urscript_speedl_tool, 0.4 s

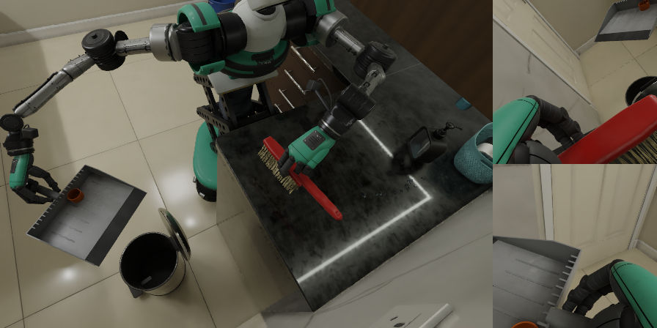R -506 773 308, 51 84 -21, -35 -3 -94, 16, tips 15 30 124, 23 61 126, 7 61 125, -10 43 56, -22 42 50. L 179 574 333, -4 100 -5, 80 6 60, 30, tips 15 -23 124, 23 -68 125, 6 -68 125, -10 -43 56, -22 -42 51. Camera 1573, 9 86 50, 99 -11 0

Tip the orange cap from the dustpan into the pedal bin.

speedl(in_tool([-0.142, 0.031, 0.033, -0.12, -0.09, 0.20]), a=5) # right
rq_move(251) # right
set_thumb([0.000, 0.000, 0.000]) # right
set_index([0.000, 0.000, 0.000]) # right
set_middle([0.000, 0.000, 0.000]) # right
set_ring([0.000, 0.000, 0.000]) # right
set_little([0.000, 0.000, 0.000]) # right
speedl(in_tool([0.000, 0.000, 0.000, 0.00, 0.00, 0.00]), a=5) # left
rq_move(216) # left
set_thumb([-0.003, 0.002, 0.000]) # left
set_index([0.000, 0.000, 0.000]) # left
set_middle([0.000, 0.000, 0.000]) # left
set_ring([0.000, 0.000, 0.000]) # left
set_little([0.000, 0.000, 0.000]) # left
